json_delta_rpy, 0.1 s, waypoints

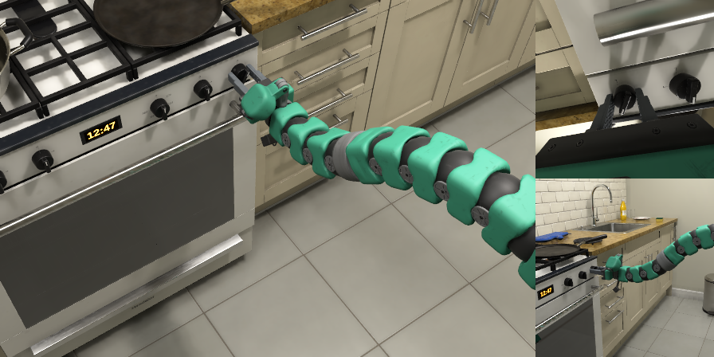R 976 25 833, 100 0 0, 0 100 -2, 37. Camera 35 640 1870, 50 -37 -78, -57 -82 3

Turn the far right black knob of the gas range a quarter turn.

{"arm": {"position": {"x": 0.7, "y": -1.1, "z": -0.2}, "rotation": {"roll": 38.9, "pitch": -0.4, "yaw": 0.0}, "grip": 0.24}}
